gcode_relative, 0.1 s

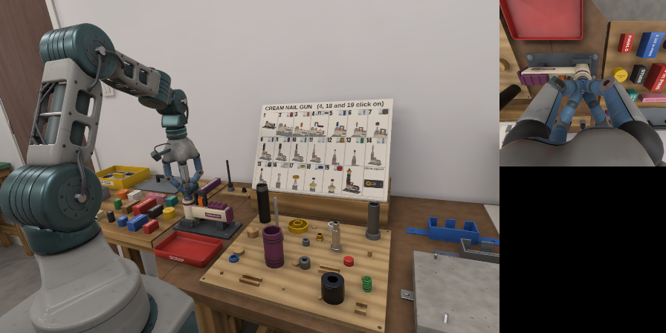R 542 161 124, 2 2 -100, 77 63 3, 4, tips 0 -11 158, 11 0 157, 0 12 158, -12 0 158. Base. Camera -156 -351 446, 88 37 -31, 35 -93 -11

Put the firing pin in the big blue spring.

G91 G1 X0.1 Y0.4 Z-0.5 A0.0 B0.0 C0.0 S0.0
